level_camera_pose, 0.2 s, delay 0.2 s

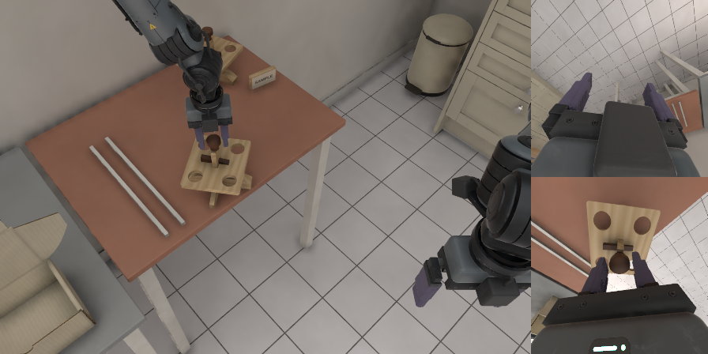R -122 771 673, 0 100 0, 99 0 14, 44. L 261 572 224, 0 100 0, -100 0 0, 94. Base. Camera 935, 0 81 59, 100 0 0
R469693418500600500599500514044 L565643306500600500400500500094 B500500500

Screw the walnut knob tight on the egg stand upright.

R469693418500600500545500589044
